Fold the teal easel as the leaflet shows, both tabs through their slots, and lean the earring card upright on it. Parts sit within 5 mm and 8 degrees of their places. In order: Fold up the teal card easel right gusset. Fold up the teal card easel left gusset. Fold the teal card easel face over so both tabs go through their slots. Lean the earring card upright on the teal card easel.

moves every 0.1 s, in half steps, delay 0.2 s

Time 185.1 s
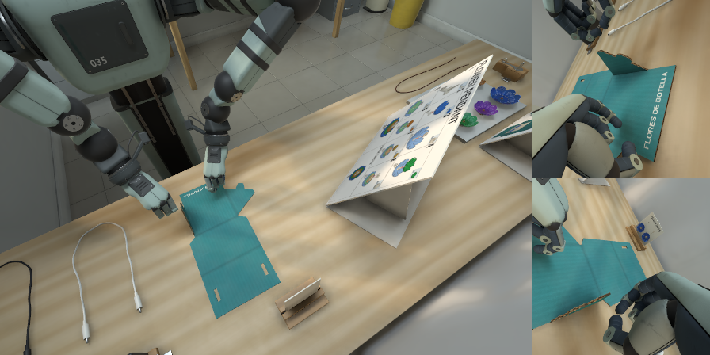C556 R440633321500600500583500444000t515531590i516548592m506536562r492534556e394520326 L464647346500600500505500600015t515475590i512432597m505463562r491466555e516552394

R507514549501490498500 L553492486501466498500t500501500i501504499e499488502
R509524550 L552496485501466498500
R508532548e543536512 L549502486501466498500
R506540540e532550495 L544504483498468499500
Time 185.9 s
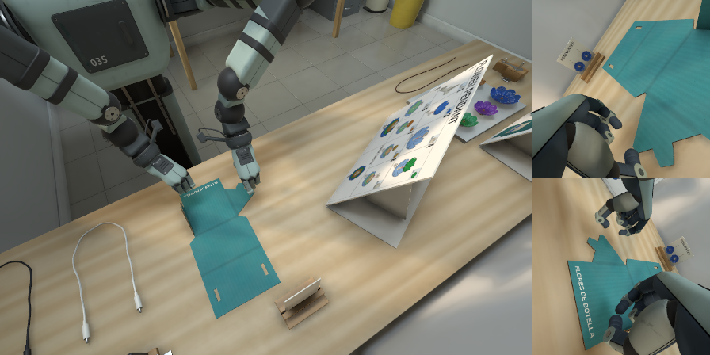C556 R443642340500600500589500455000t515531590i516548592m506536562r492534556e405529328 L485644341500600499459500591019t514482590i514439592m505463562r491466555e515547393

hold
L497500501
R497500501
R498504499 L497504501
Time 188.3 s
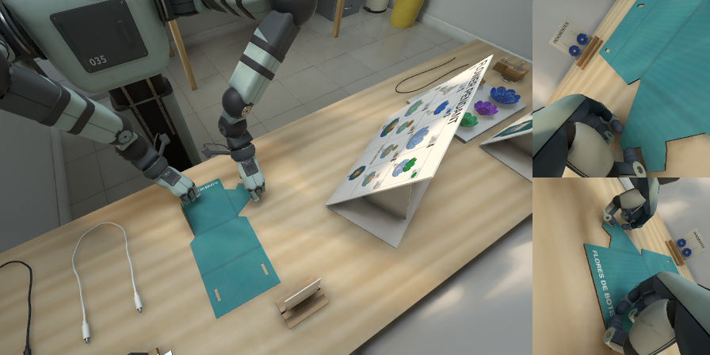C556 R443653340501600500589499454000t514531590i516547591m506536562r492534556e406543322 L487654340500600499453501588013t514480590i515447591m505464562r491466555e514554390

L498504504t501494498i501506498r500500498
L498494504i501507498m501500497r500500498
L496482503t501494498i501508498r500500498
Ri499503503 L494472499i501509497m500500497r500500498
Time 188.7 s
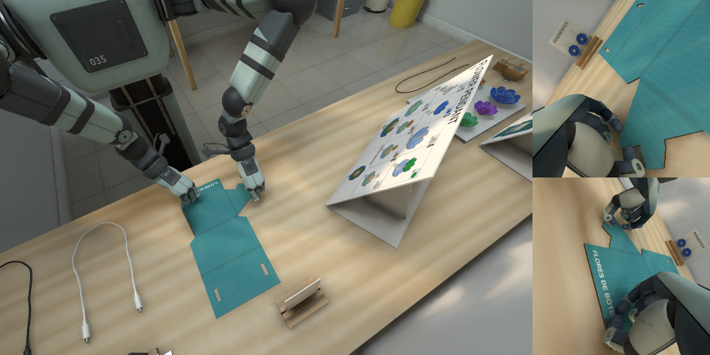C556 R443653340501600500589499454000t514531591i515547591m506536562r492534556e406543322 L487654341500600500453500588011t514478590i515445591m505463560r491466553e514554390

L492470498t501496499i501507498
L489478499t500499499i500502499m500500501r500500501
Lt500501500i500499500
L496504500i500498500
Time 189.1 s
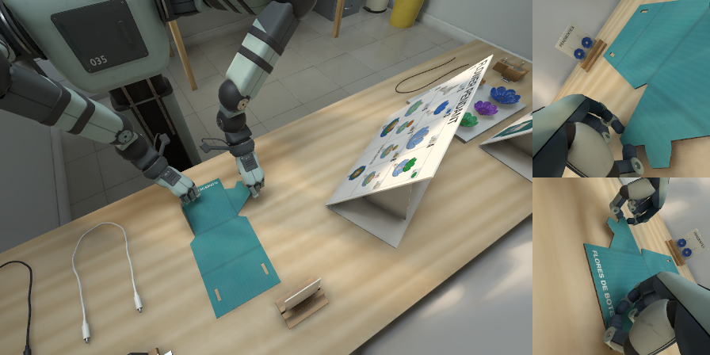C556 R443653340501600500589499454000t514532591i515547591m506536562r492534556e406542322 L487649341500600500453500588009t514477590i515447592m505463556r491466551e514551390

L502516501t500503500i500496499m500500501r500500501
Ri499504504 L504522502t500503500i500495499m500500502r500500502
Rt501499502 L502524501i499496500m500500503
L499520502m500500503r500500502
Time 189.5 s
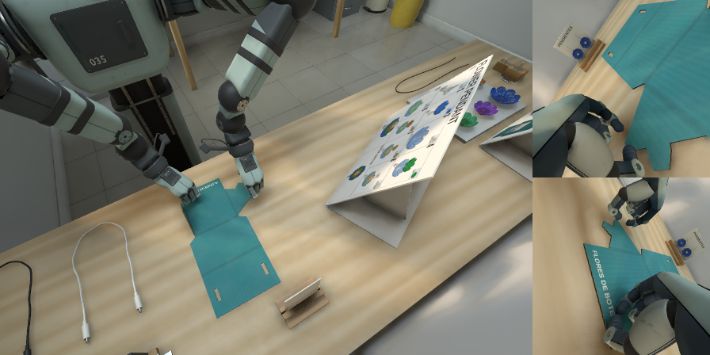C556 R443653340501600500589499454000t514532591i515547591m506536562r492534556e406543322 L486651341500600500453500588013t514478590i515444591m506463559r491466553e514551390

Rt501498501 L499514502
hold
hold
Ri498505504 Lt500497500i500502501
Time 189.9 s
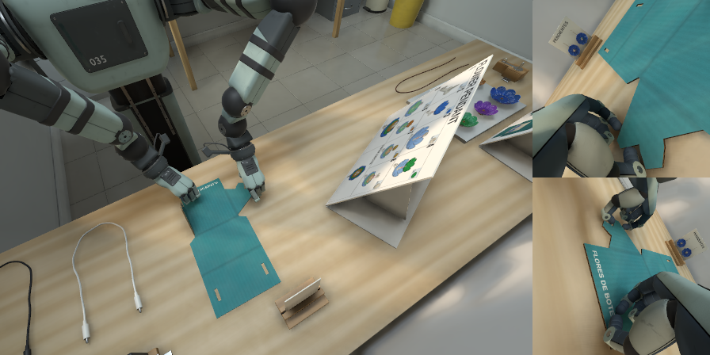C556 R443653340501600500589499454000t514532591i516547591m506536562r492534556e406542322 L487654341500600499453501588015t514480590i514442590m506464562r491466555e514554390

Lt500496500i500504501
hold
Ri498506504 Lt500500501i500504501
Lt500502501i500504501
Lt501500500i500500501
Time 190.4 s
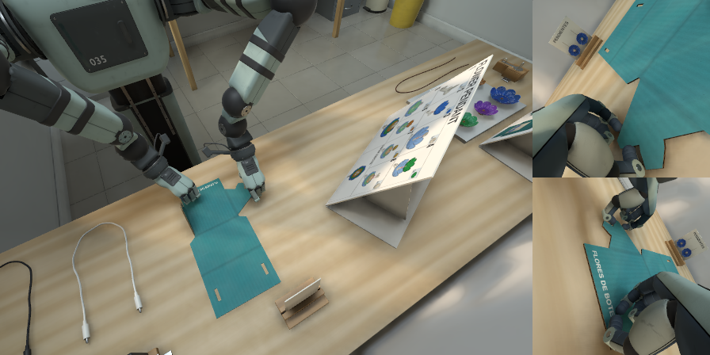C556 R443653340501600500589499454000t514531590i516547591m506536562r492534556e406543322 L487654341500600499453501588012t514478590i515444591m506464562r491466555e514554390

Lt501496499i500502499m500500499r500500499
Ri498506504 Lt501493498i501504498m500500497r500500498
L496498503i501505498
Ri498507505 L497486501t501496499i501504499m500500497r500500498e502494508
L496474500t500498500i500503500m500500497r500500498
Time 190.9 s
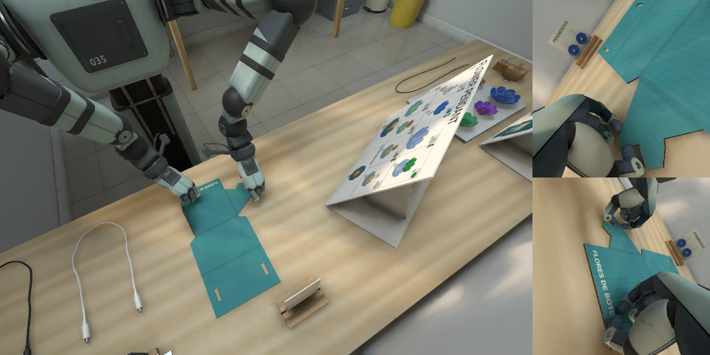C556 R443653340501600500589499454000t514531590i516547591m506536562r492534556e406543322 L487654341500600500453500588009t514476589i515446590m506463560r491466554e514554390

L494472499r500500498
L490474497t500497499i500504500r500500498
Ri498508505 L489474494m500499499r500499498
L488472493t501496498m500499499
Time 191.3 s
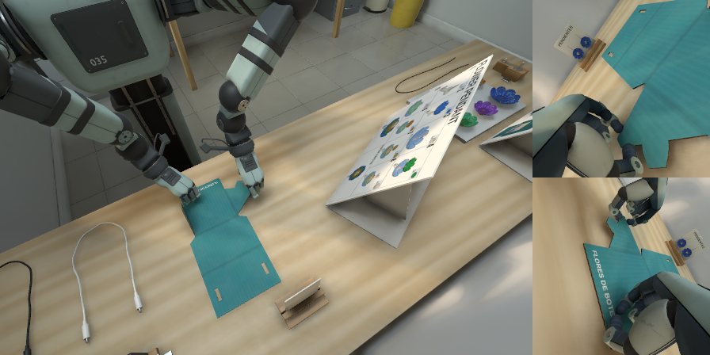C556 R443653340501600500589499454000t514531590i516547591m506536562r492534556e406543322 L486650341500600500453500588009t514476591i515446591m506463557r491466551e514552391

L485474494t502495498i501504499r500499499
L487480495t501496498m500500499r500500499
L492488498
Lt501495498i500504498r500500499
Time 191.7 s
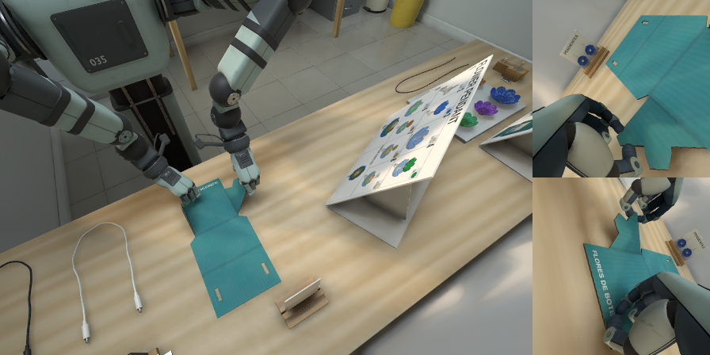C556 R443653340501600500589499455000t515531590i516547591m506536562r492534556e406543322 L484645339500600500453500588009t514476591i515447591m506462556r491465550e513548389

Ri498509506 Li500505498m500500499r500499499
Lt502494498i501505498m500500498r500499499
Lt502494497i501506498r500499499
L496498498t502493497r500500499
L489490494500502500500
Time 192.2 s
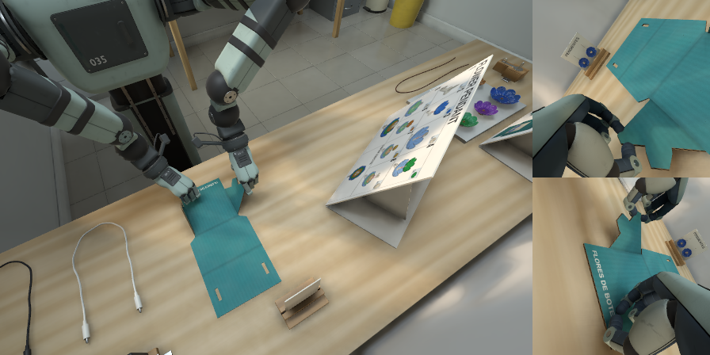C556 R443653340501600500589499455000t515531590i516547591m506536562r492534556e406543322 L483644339500600500453500588007t514474590i515448591m506463554r491464548e512546388

L480484491500504500500i501507497
Ri497510506 L471484487500512500500t501493497
L467488485500520500500
L467496485500524500500
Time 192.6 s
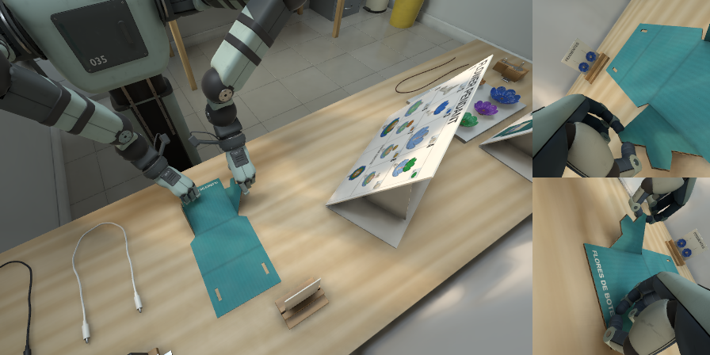C556 R443653340501600500589499455000t515531590i516547591m506536562r492534556e406543322 L481642338500600500455500589006t514474590i515449591m506463553r491464547e511545387

L470502488502526501500
L473506487500528500500t501497499i501504499
L474508488500528500500i500502500e510516507
Ri497510506 L473510487500528500500t500501501i499499501m500500502r500501501
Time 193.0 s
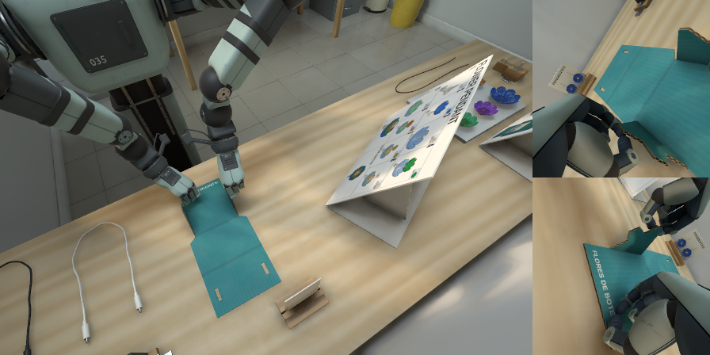C556 R443653340501600500589499455000t515531590i515547591m506536562r492534556e406543322 L475641335500600500472500596000t515467588i516455588m506463553r491464547e510544387

Rt500498501 L469510486499528502500t499503503i499497503m500501509r500502508
L467516485500530500500t500502502i500498502
L470520484500530500500t500498500i500502500m500500504r500501504
Ri497511506 L473522487500530500500t500500501i500499501m500500502r500500502
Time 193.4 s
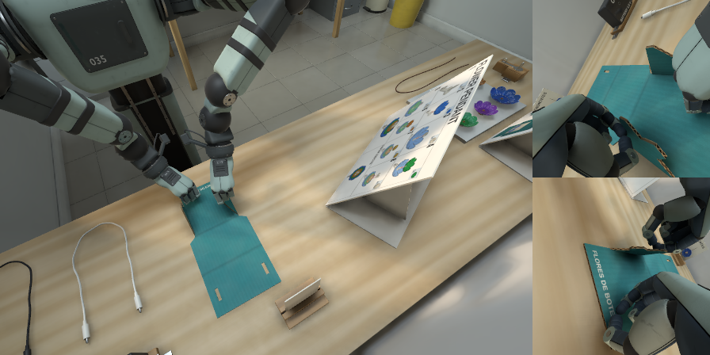C556 R443653340501600500589499455000t515531590i515547591m506536562r492534556e406543322 L469643332500600500493500600000t515468589i516454590m506464559r491466552e511547387

L478524490499530502500m500500501
L481528492499530502500i500497502
L488528493500526500500i499498501
L491526495500514500500i499498501
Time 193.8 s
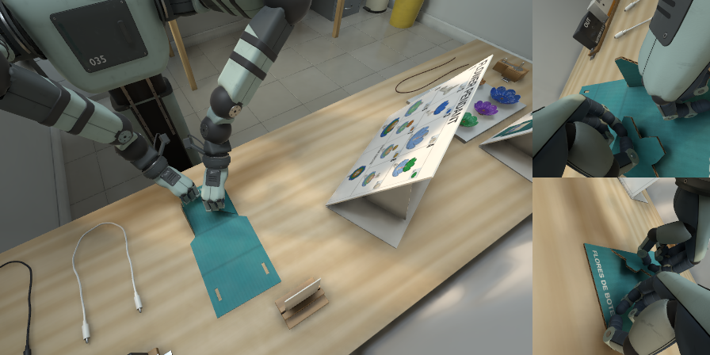C556 R443653340501600500589499455000t515531590i515548591m506536562r492534556e406543322 L464648329500600500515500599000t515468590i516453591m506464562r491466555e511551385

L493522496500504500500
Ri497511507 L495516502
L495514504
Li499496504
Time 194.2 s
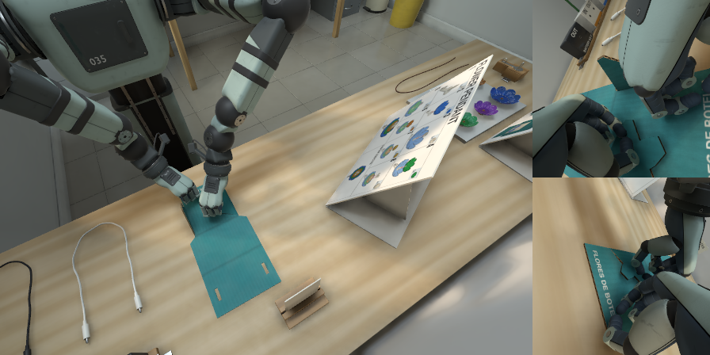C556 R443653340501600499589499455000t515531590i515548591m506536562r492534556e406543322 L463652328500600499524501597000t515469590i516454589m506464562r491466555e510554384

Rt499499500 Li499495505
Li498494505
hold
Li498493506
Rt500501500 Lt500500501
Li498492507
hold
Li498491507
L497512505i498490507
L501498507
L507482508i498489506e508488514
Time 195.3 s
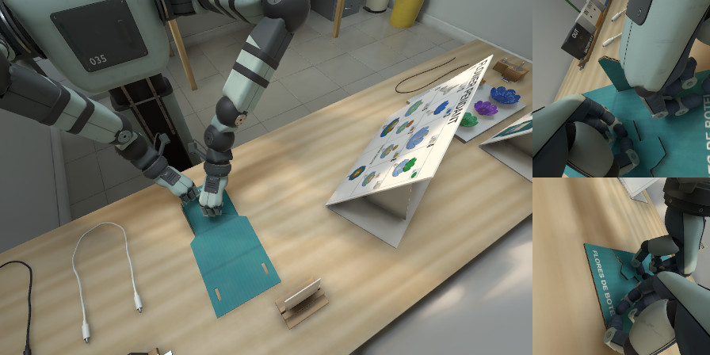C556 R443653340501600499589499455000t514531590i515548592m506536562r492534556e406543322 L463652328499600499524502597000t515469591i516455590m506464562r491466555e510555384

L516470509501492498500i498491504
L525462513501484498500i499496501
L532464517500478500500i500500499
L537472520500474500500t500500499i500503498
